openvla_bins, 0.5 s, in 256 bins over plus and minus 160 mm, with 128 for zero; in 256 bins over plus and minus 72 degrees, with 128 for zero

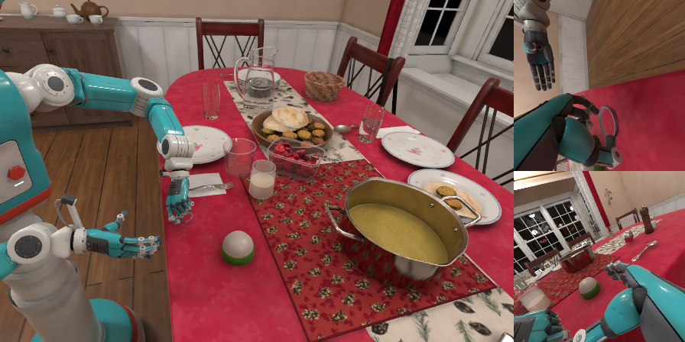R -213 101 556, 59 -28 76, 79 41 -46, 63, tips 10 -19 75, 14 80 75, 3 81 77, -8 81 74, -19 78 60. L -167 108 701, 36 83 43, 30 -54 79, 20, tips 10 -10 72, 10 -50 72, 4 -29 44, -6 -27 39, -14 -26 36. Camera 1298, 7 -81 -58

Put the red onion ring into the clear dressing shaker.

128 128 128 128 128 128 255 128 128 128 128 128 128 128 128 128 128 128 128 128 128 128 133 120 126 128 125 126 19 128 128 128 128 128 128 128 128 128 128 128 128 128 128 128
